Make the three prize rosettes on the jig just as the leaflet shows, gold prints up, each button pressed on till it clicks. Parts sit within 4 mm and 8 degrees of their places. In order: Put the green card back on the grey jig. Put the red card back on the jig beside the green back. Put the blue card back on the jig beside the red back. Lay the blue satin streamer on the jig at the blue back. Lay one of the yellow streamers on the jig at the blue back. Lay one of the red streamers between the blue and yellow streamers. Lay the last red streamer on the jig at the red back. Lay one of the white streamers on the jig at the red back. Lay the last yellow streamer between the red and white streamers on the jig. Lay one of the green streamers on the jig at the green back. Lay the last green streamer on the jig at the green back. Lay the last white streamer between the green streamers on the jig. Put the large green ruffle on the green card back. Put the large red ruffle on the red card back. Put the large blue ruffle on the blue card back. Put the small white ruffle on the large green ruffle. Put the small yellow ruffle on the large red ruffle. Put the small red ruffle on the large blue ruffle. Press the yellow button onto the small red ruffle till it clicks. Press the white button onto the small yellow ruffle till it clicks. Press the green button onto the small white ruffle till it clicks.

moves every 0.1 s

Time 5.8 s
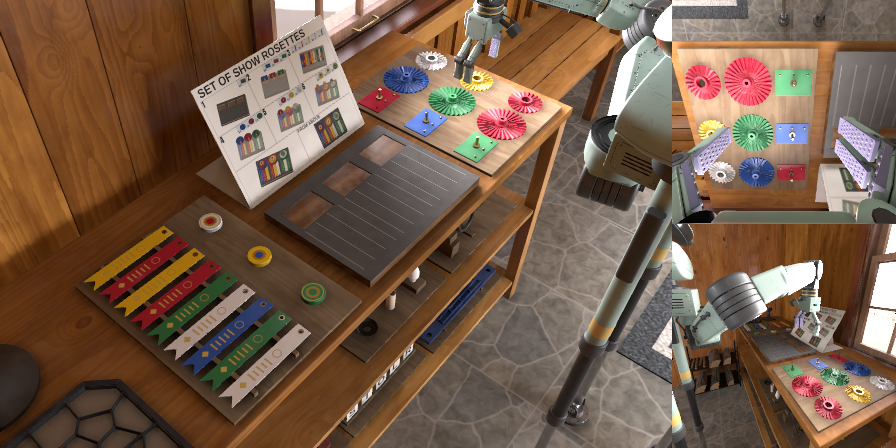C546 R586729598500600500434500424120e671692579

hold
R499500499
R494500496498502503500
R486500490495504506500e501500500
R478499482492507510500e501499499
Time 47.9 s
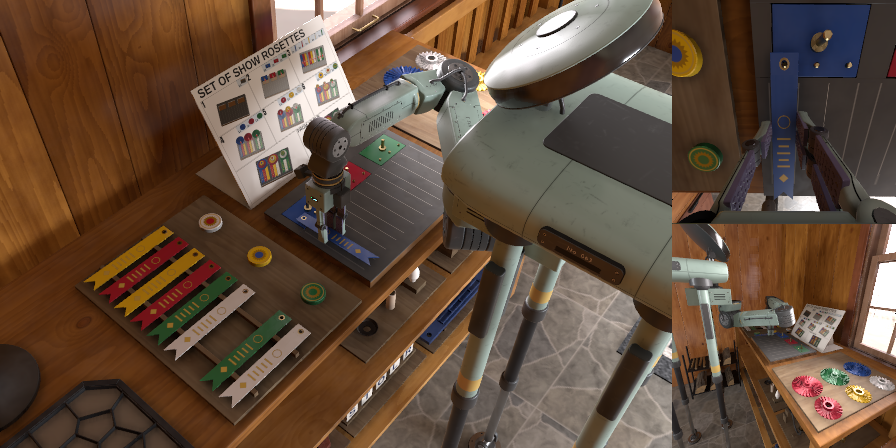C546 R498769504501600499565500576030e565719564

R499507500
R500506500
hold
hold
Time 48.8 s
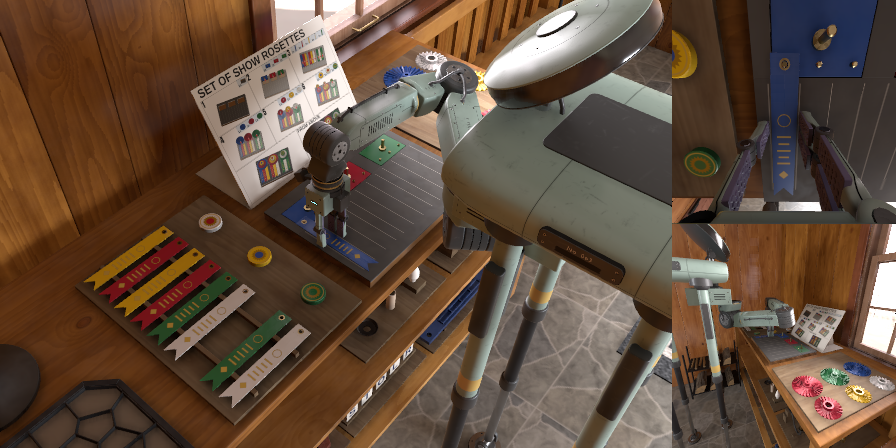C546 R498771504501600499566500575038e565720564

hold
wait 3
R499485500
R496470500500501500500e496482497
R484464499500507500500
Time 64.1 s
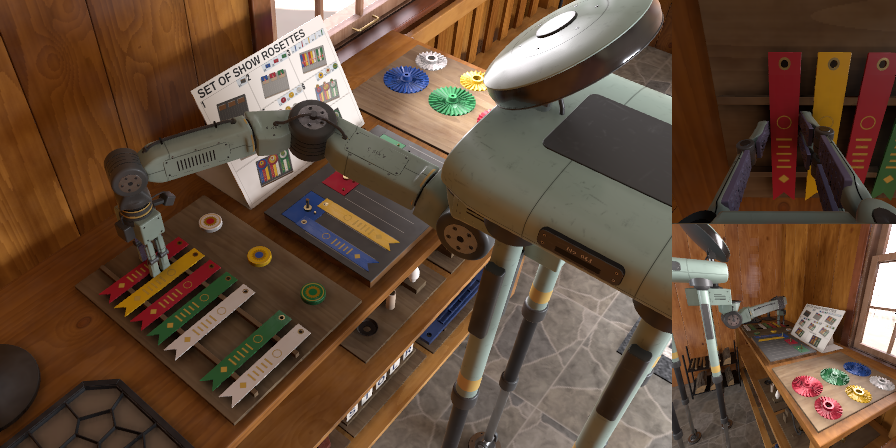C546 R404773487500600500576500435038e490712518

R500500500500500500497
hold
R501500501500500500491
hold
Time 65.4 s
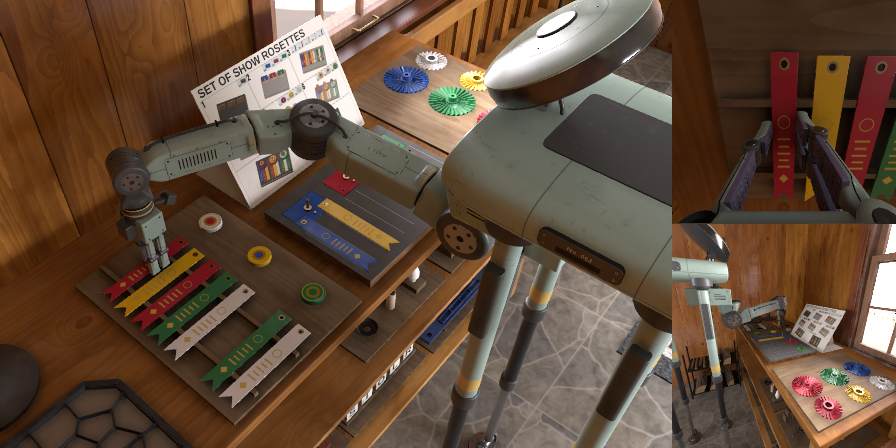C546 R405773488500600500576500435029e490712519

R501472501
R510460502500495500500e508479504
R521462505500490500500e516476514
R532472508500486500500e524480526
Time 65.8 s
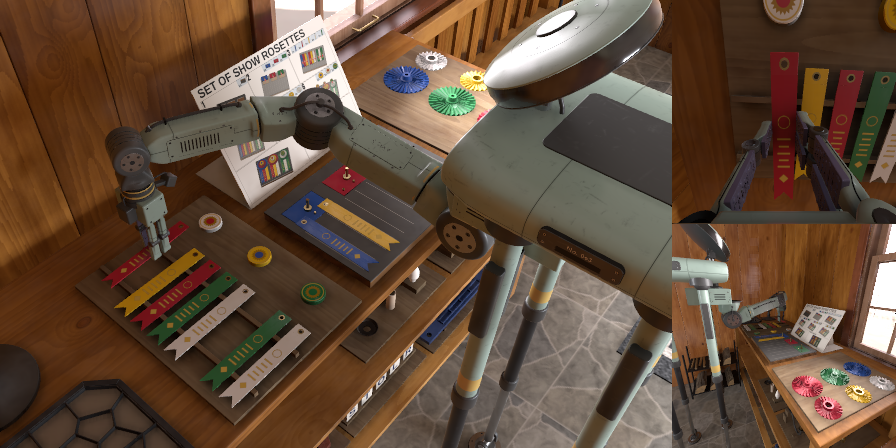C546 R408759489499600500580501440029e493705521

R539489510499483500500e528489533
R541499510499481499500e531494534
R541500510499481499500e531495531
R542500510500481499500
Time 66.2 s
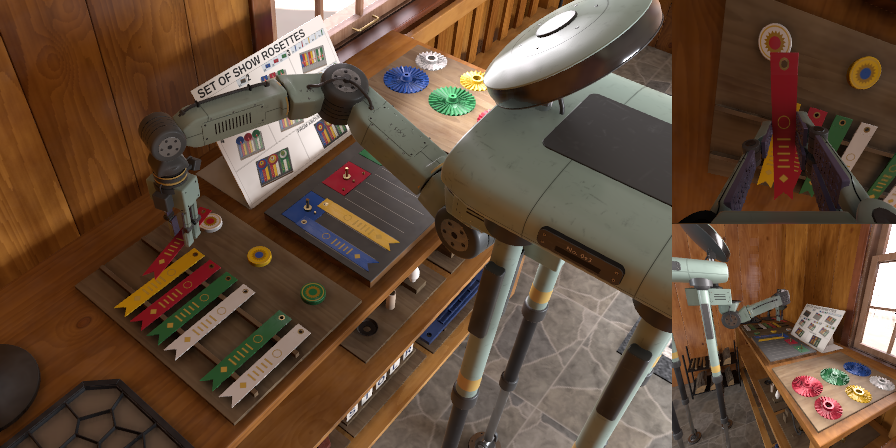C546 R425756493499600499592501462029e506701534

R542500510499481500500
R543501510499480499500
R542501510499481499500e533500524
R542501510499481499500e533500521
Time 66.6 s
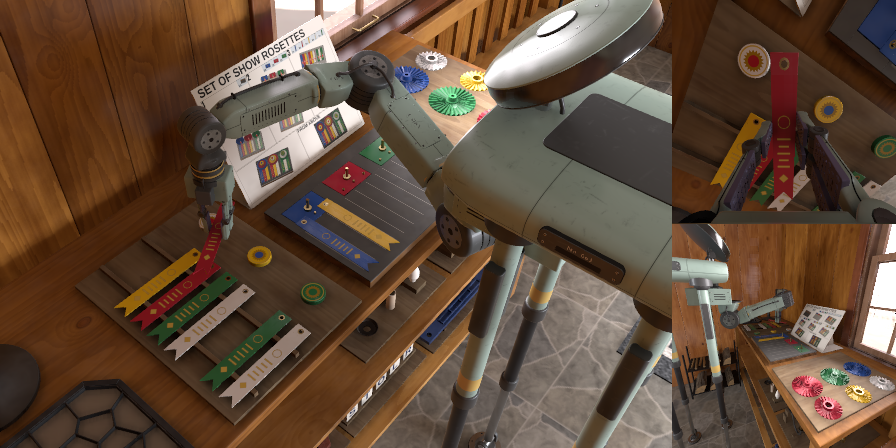C546 R442756497499600499599501488029e519701545

R543500510499480499500e535502521
R542500510499481499500e533505519
R542501510500481499500e534506518
R542501510500481499500e534508517
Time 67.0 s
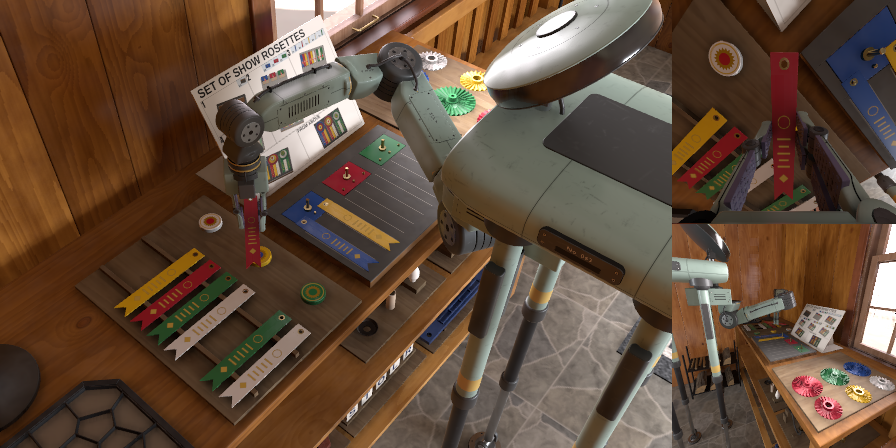C546 R459756501500600498599501515029e534702553

R542500510499480499500e536509516
R542500510499481499500e536510514
R541500510499481499500e536511512
R542501510500481499500e537512511
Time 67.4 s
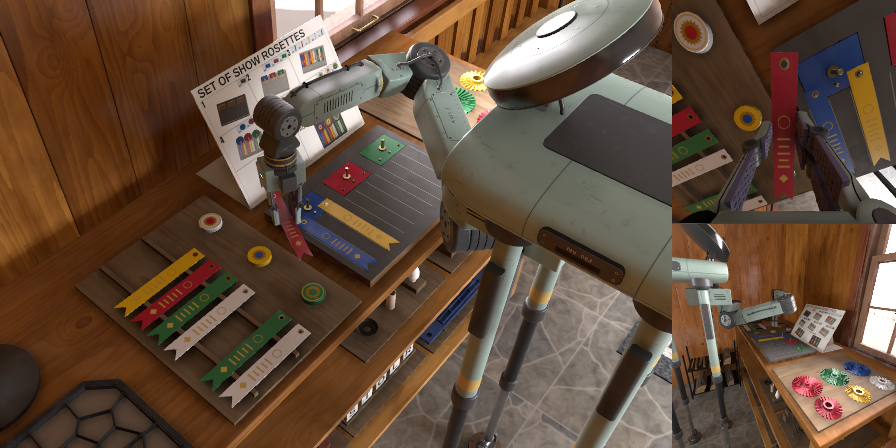C546 R477757505501600497591501542029e549706559

R541500510500481499500e536512509
R541500510499481499500e538515508
R540502510499481499500e538516506
R540511510500482499500e539518504
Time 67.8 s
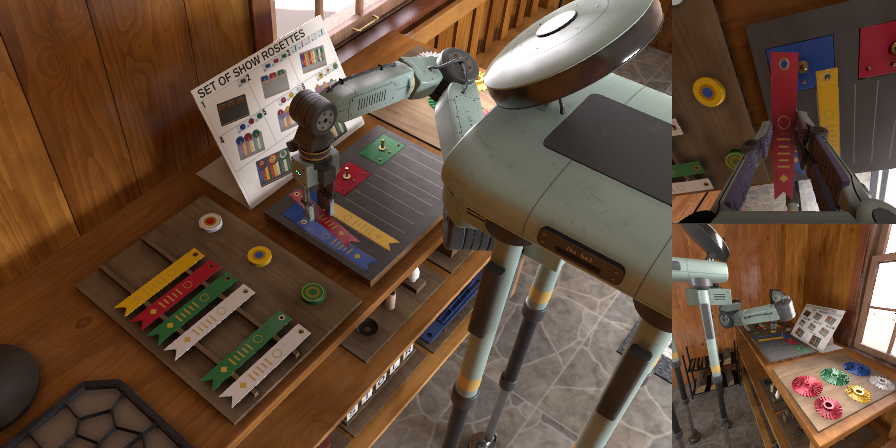C546 R494757509501600497576501565029e565712563

R535521508500484499500e540508500
R523527505500490499500e529505499
R511526502500495499500e514506500
R502517501e503506501
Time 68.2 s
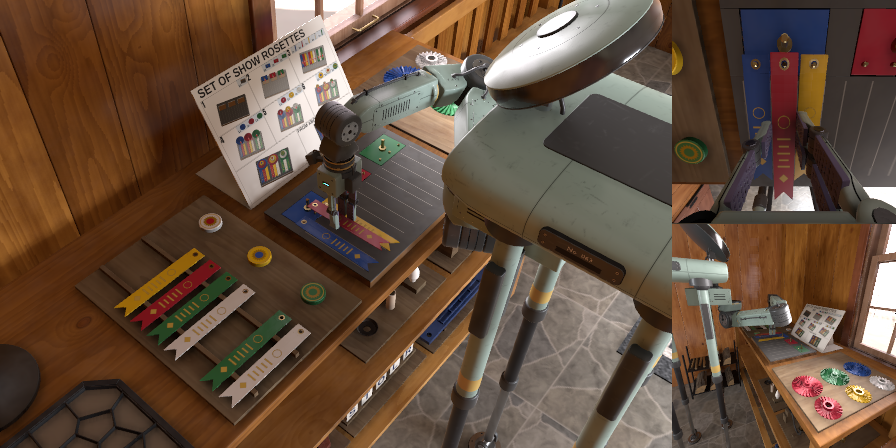C546 R504766511503600498565500576029e577716563

R500506500
hold
hold
hold
hold
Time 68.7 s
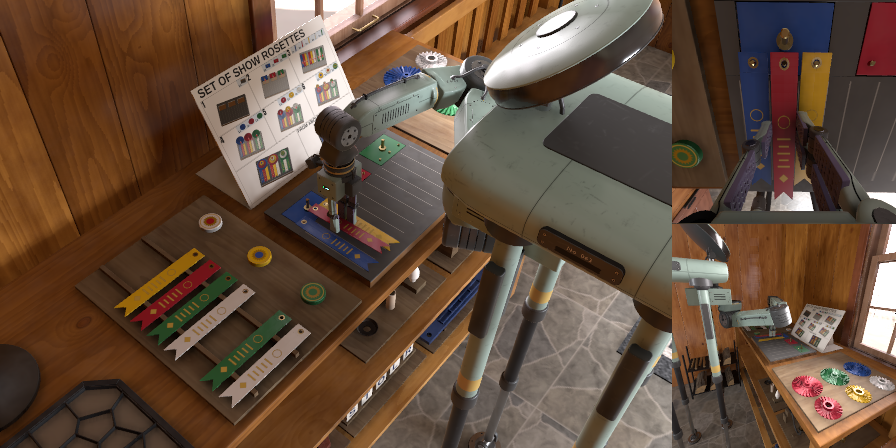C546 R504768511503600498565500576029e577716563

hold
R499503501
R499506501
R499507500
R500506500
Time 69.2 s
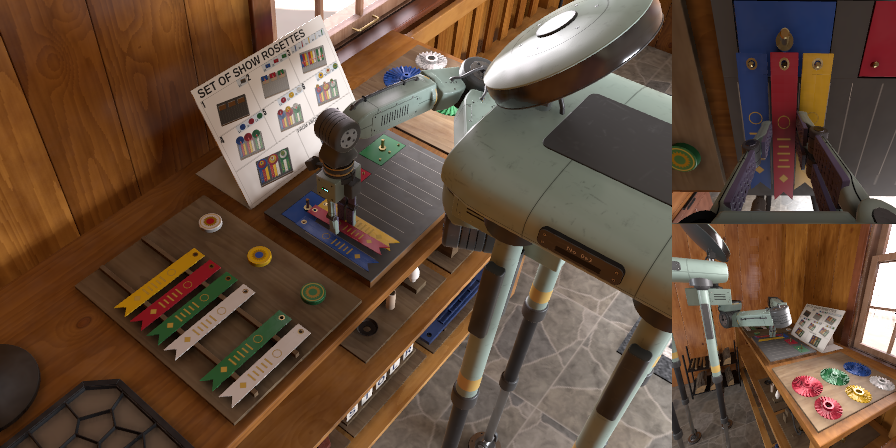C546 R504770512503600498565500576029e577717563

R500504500
hold
hold
hold
R500500500499500500509
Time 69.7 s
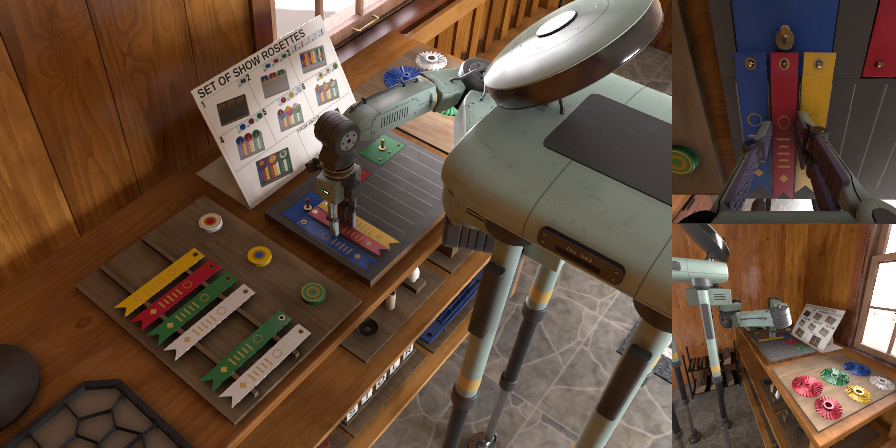C546 R504771512503600498565500576029e577718563

hold
hold
hold
hold
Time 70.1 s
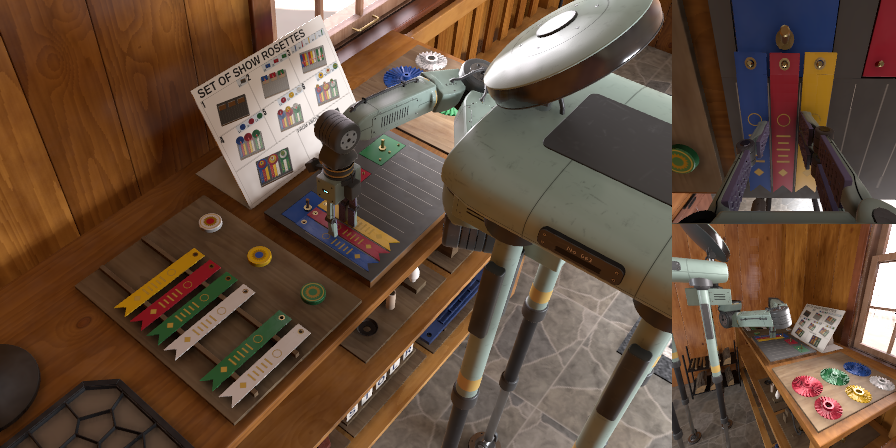C546 R504771512503600497565501576038e577718563

hold
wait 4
R499485500500501500500
R496470498500502500500
R487464493501507500500e483474497
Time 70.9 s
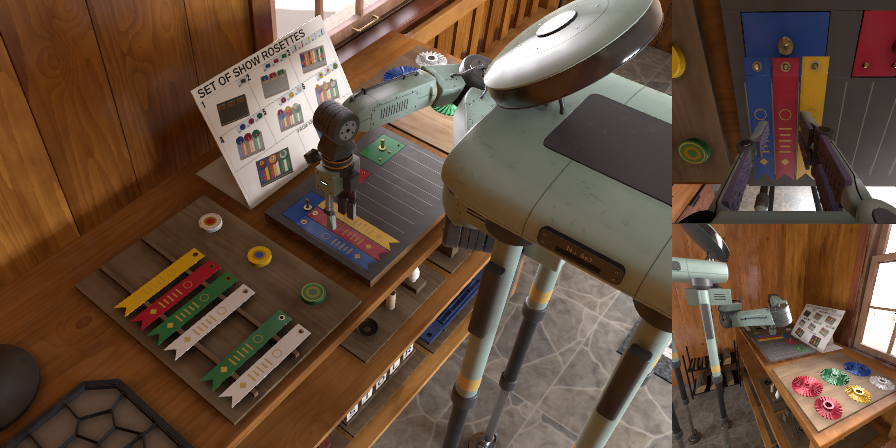C546 R503763511503600497567501575038e576716563

R477470488501513500500e472469495
R468482484500518500500e465471494
R466494483500519500500e462478493
R465499482500520500500e461481492
